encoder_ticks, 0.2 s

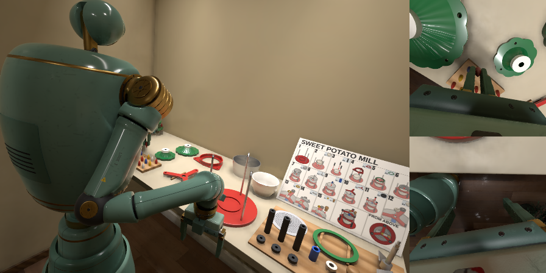R joints -30 -8 62 133 161 133 82, 60 -450 -1, 0 0 -100, 0 -100 0, 110. L joints 75 27 -85 100 104 -107 123, 447 94 80, 0 0 -100, 29 -96 0, 13. Torso joints 336. Base. Camera -387 -610 508, 87 37 -32, 42 -90 11
1705,1958,2751,3559,3881,3557,2979,110,2896,2360,1082,3187,3228,834,3446,13,336,0,0,2048

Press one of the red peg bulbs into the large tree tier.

1705,1958,2751,3559,3881,3557,2979,110,2911,2379,1108,3104,3244,840,3381,0,336,0,0,2048
